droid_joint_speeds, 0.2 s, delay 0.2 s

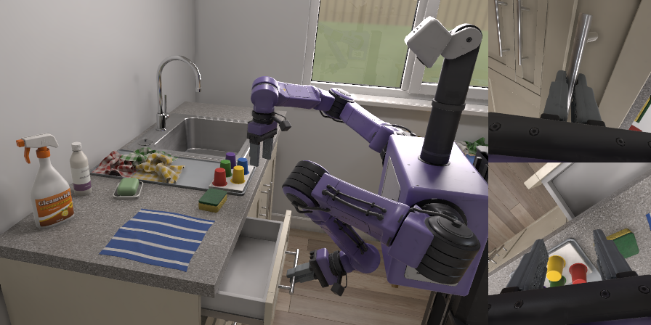R joints 111 49 89 101 61 127 -148, 486 -203 1071, 0 0 -100, 40 92 0, 60. L joints 101 -23 42 121 -98 -119 111, 343 -16 794, 87 0 -50, 50 0 87, 12. Torso joints 716. Base. Camera 320 903 1555, 18 -90 -41, -98 -21 4

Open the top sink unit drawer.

[0.00, -0.01, 0.00, -0.01, 0.00, 0.00, 0.00, 0.37, 0.00, 0.00, 0.00, 0.00, -0.01, 0.01, -0.01, 1.00, 0.000, -0.069, 0.000, 0.00]
